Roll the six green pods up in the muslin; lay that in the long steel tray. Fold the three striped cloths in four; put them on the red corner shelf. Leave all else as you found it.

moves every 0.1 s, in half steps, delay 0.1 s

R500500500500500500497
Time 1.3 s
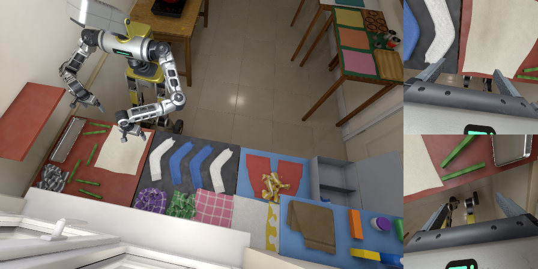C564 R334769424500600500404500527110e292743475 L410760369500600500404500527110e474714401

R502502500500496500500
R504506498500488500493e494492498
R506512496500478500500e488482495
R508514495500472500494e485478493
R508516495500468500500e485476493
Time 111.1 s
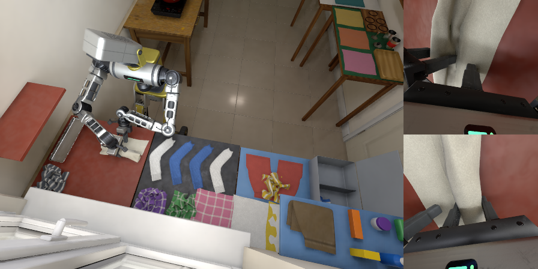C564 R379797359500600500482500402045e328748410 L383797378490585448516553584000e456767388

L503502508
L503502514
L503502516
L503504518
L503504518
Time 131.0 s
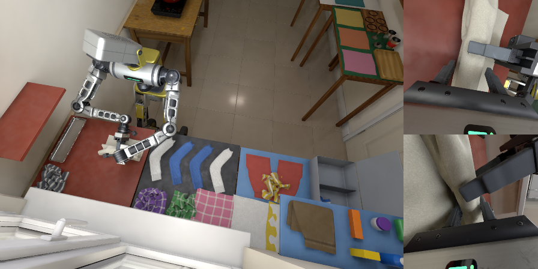C564 R378790355483543411493410458038e318758421 L388789356477588541518462591070e459748376

L498514506
L500508502
hold
L500500500
L500498500500500500496
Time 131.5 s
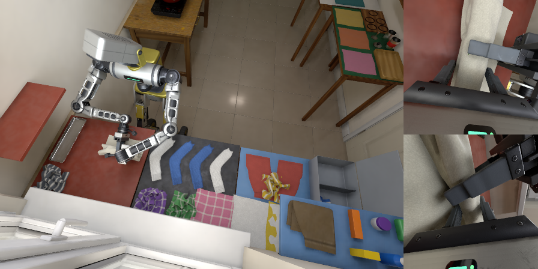C564 R378790355483543411493410458038e318758421 L388793358476588541518462591070e460750377

hold
L500500500500500500496
L500500500500500500496
R500500500
L500500500500500500496
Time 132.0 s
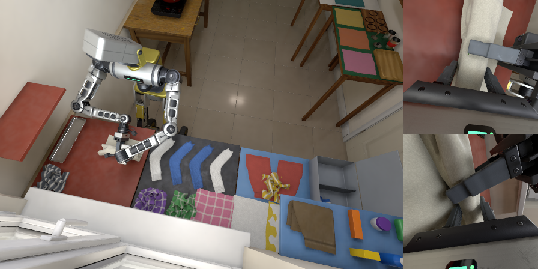C564 R378790355483543411493410458038e318758421 L388792357477588541518462591062e460750377

hold
L500500500500500500496
hold
L500500500500500500496
hold
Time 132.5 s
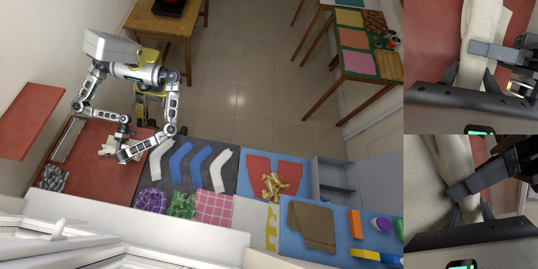C564 R378790355482543411493410458038e318758421 L388792358477588541518462591050e460750377

L500500500500500500496
hold
L500500500500500500496
hold
L498500500500500500496
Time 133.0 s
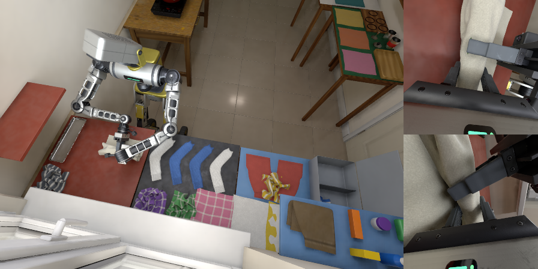C564 R378790354482543411493410458038e318758421 L388793358477588541518462591045e460750377

hold
L498498500500500500496
hold
R502498502498500498505 L500500500500498500496
hold
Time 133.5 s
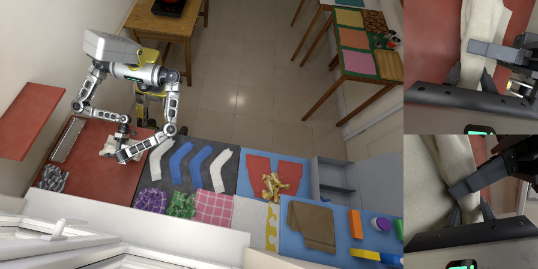C564 R378790355482543411493410458039e318758421 L388792358477588541518462591041e459750377

L498502500500500500496
L498502500500500500505
hold
hold
hold
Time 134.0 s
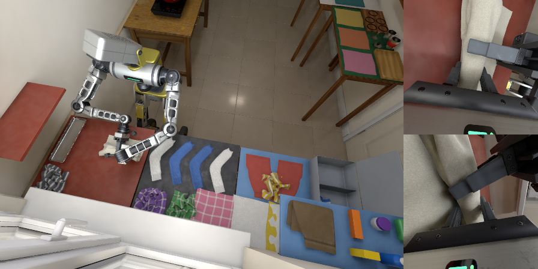C564 R378790355482542411492409459039e318758421 L388792358477588541518462591040e459750377

hold
R502498500500500500505 L500500500498500500505
hold
hold
hold
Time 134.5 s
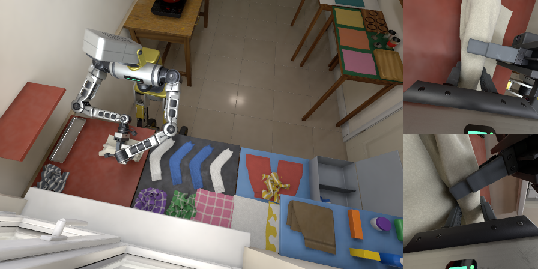C564 R378790355482542411492409459040e318758421 L388792358477588541518463591039e460750377

hold
R500498502500500500505
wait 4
L500502500500500500505
R502498500
hold
L498500500
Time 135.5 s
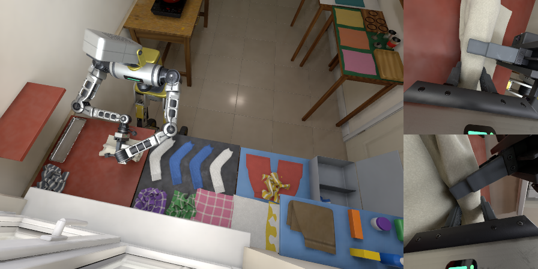C564 R378790355482542411493409459041e318758421 L388792358477588541518462591039e460750377

hold
hold
hold
hold
hold
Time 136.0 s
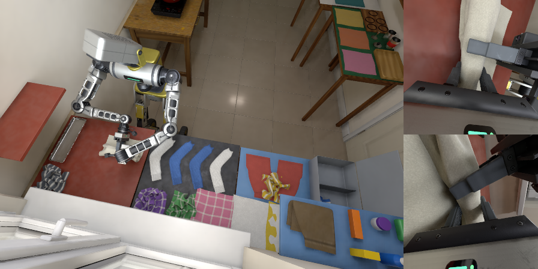C564 R378790355482542411493409459041e318758421 L388792358477588541518462591039e460750377

hold
hold
hold
hold
hold
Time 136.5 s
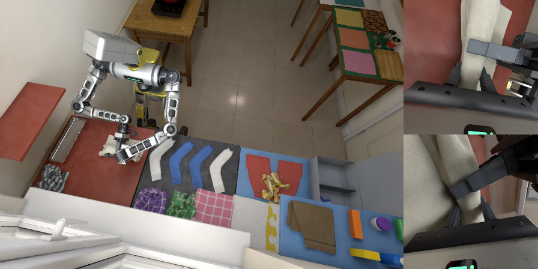C564 R378790355482542411493409459041e318758421 L388792358477588541518462591039e460750377

hold
hold
hold
hold
hold
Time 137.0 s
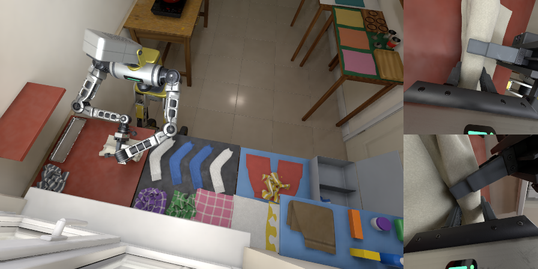C564 R378790355482542411493409459041e318758421 L388792357477588541518462591038e460750377

hold
hold
hold
hold
hold
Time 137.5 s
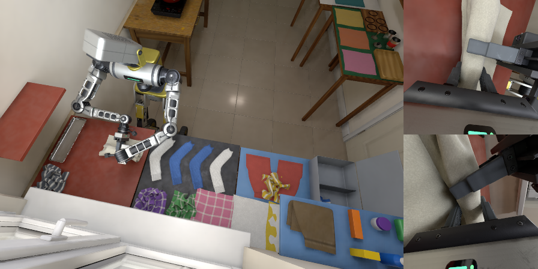C564 R378790355482542411493409459041e318758421 L388792357477588541518462591038e460750377

hold
hold
hold
hold
hold
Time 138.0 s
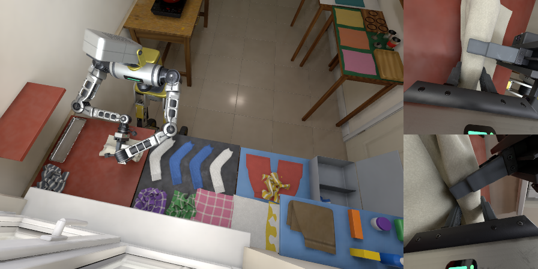C564 R378790355482542411493409459041e318758421 L388792357477588541518462591038e460750377

hold
hold
hold
hold
hold
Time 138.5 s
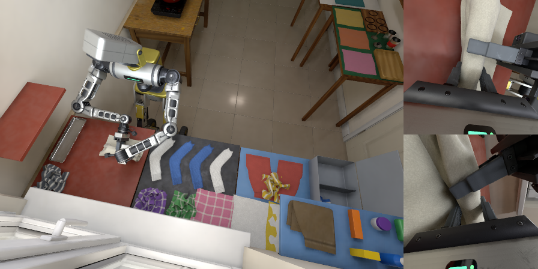C564 R378790355482542411493409459041e318758421 L388792357477588541518462591038e460750377

hold
hold
hold
hold
hold
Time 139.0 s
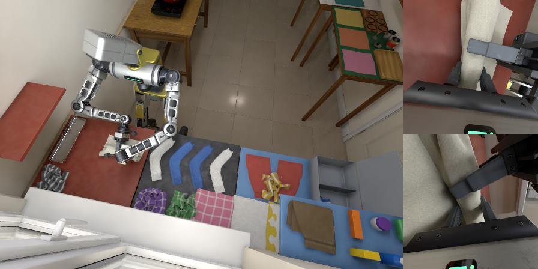C564 R378790355482542411493409459041e318758421 L388792357477588541518462591038e460750377

hold
hold
hold
hold
hold
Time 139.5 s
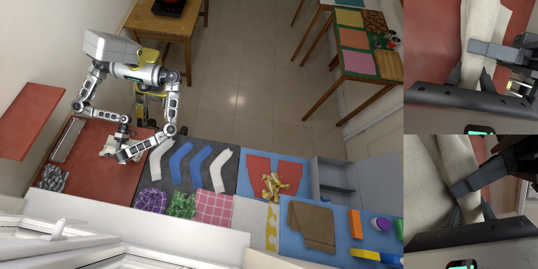C564 R378790355482542411493409459041e318758421 L388792357477588541518462591038e460750377

hold
hold
hold
hold
hold
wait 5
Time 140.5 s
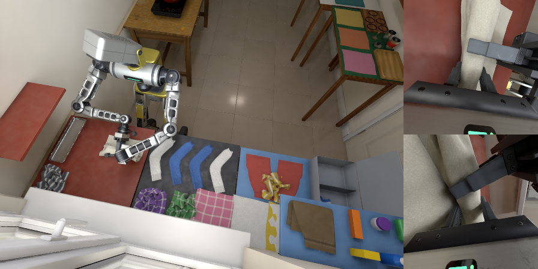C564 R378790355482542411493409459041e318758421 L388792357477588541518462591038e460750377

hold
hold
hold
hold
hold
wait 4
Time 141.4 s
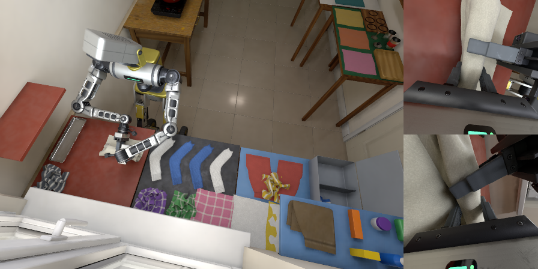C564 R378790355482542411493409459041e318758421 L388792357477588541518462591038e460750377

hold
hold
hold
hold
hold
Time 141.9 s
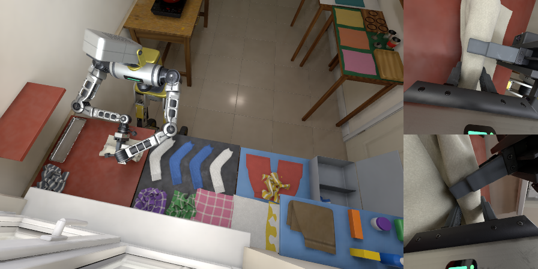C564 R378790355482542411493409459041e318758421 L388792357477588541518462591038e460750377

hold
hold
hold
hold
hold
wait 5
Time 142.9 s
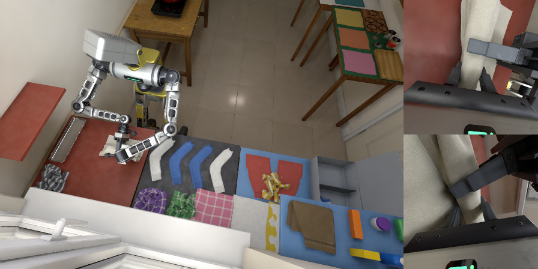C564 R378790355482542411493409459041e318758421 L388792357477588541518462591038e460750377

hold
hold
hold
hold
hold
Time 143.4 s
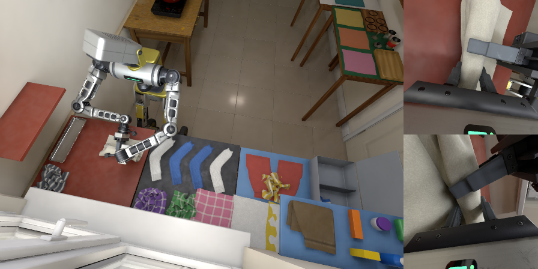C564 R377790355482542411493409459041e318758421 L388792357477588541518462591038e460750377

hold
hold
hold
hold
hold
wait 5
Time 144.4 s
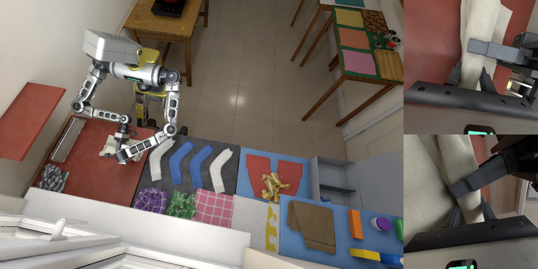C564 R377790355482542411493409459041e318758421 L389792357477588541518462591038e460750377

hold
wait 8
Re501512508
Re502530522
Re506542532
Re509544535
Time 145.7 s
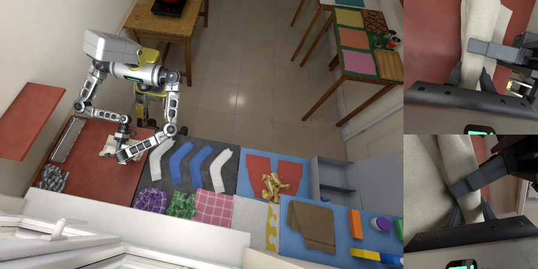C564 R378790355482542411493409459041e318761423 L389792357477588541518462591038e460750377

Re511544535
Re510532525
hold
hold
hold
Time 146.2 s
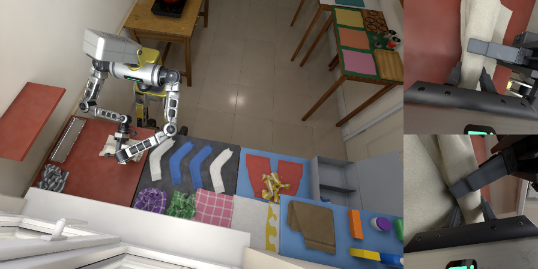C564 R377790355482542411493409459041e320770430 L388792357477588541518462591038e460750377

hold
hold
hold
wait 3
R502496498500498498510
R502494496500498498512
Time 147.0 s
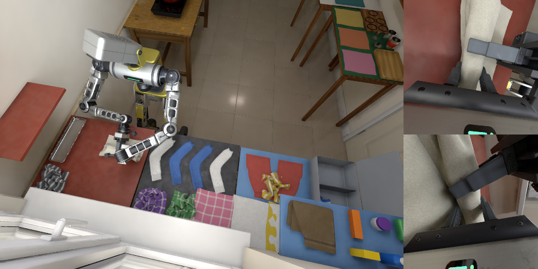C564 R377790354482542411493409459042e320770430 L389792357477588541518462591038e460750377

R500494498 L500500500500498500505
R500494504
R503488518 L500502500500500500507
R504482532500500500507 L500502500
R501480540504496498500
